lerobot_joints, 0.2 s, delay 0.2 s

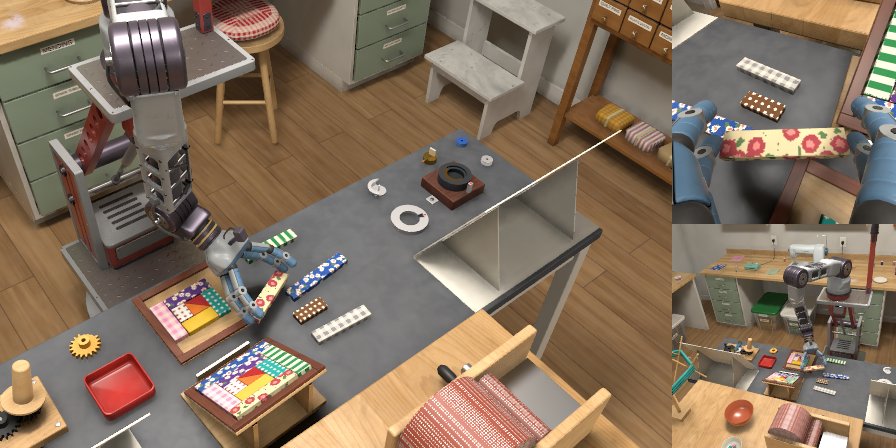R joints 22 72 125 -43 -67 77, 632 -34 77, 74 39 -56, 46 -89 0, 123, tips 18 -69 147, 18 69 147, -18 71 146, -18 -71 146. Torso joints 614. Base. Camera 1393 -540 1200, -53 46 -72, 62 78 5
{"j1.pos": 22.1, "j2.pos": 71.7, "j3.pos": 124.6, "j4.pos": -43.4, "j5.pos": -67.4, "j6.pos": 76.8, "grip.pos": 97, "thumb_x.pos": 18.4, "thumb_y.pos": -69.2, "thumb_z.pos": 146.6, "index_x.pos": 18.4, "index_y.pos": 69.4, "index_z.pos": 146.6, "middle_x.pos": -18.4, "middle_y.pos": 70.6, "middle_z.pos": 146.3, "ring_x.pos": -18.4, "ring_y.pos": -71.3, "ring_z.pos": 146.0, "t1.pos": 613.8, "forward.pos": 0.0, "left.pos": 0.0, "turn_left.pos": 0.0}

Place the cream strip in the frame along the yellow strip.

{"j1.pos": 31.3, "j2.pos": 72.9, "j3.pos": 125.5, "j4.pos": -37.4, "j5.pos": -70.3, "j6.pos": 77.0, "grip.pos": 97, "thumb_x.pos": 18.4, "thumb_y.pos": -69.1, "thumb_z.pos": 146.7, "index_x.pos": 18.4, "index_y.pos": 68.8, "index_z.pos": 146.4, "middle_x.pos": -18.4, "middle_y.pos": 66.3, "middle_z.pos": 147.9, "ring_x.pos": -18.4, "ring_y.pos": -65.1, "ring_z.pos": 148.2, "t1.pos": 613.8, "forward.pos": 0.0, "left.pos": -0.1, "turn_left.pos": 0.0}
